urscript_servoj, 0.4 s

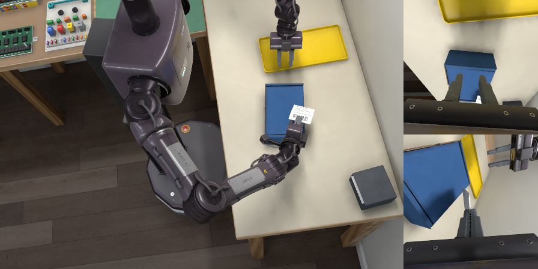R joints 79 49 -119 95 2 27 -27, 505 -42 167, 15 89 -43, 7 42 90, 0. L joints 70 66 -86 110 -60 4 48, 435 191 155, 4 -42 -91, 99 11 0, 30. Torso joints 872. Base. Camera 466 -683 1561, -19 36 -91, 98 17 -14
servoj([1.3829, 0.8614, -2.0777, 1.6545, 0.0276, 0.4760, -0.4786]) # right
rq_move(254) # right
servoj([1.2187, 1.1453, -1.5030, 1.9185, -1.0535, 0.0694, 0.8336]) # left
rq_move(186) # left
set_torso([0.872])
set_base([0.000, 0.000, 0.0000])

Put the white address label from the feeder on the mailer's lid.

servoj([1.4257, 0.6975, -2.1428, 1.6166, -0.0079, 0.6080, -0.5436]) # right
servoj([1.2199, 1.1462, -1.5020, 1.9226, -1.0549, 0.0681, 0.8369]) # left
set_base([0.000, 0.000, -0.0003])
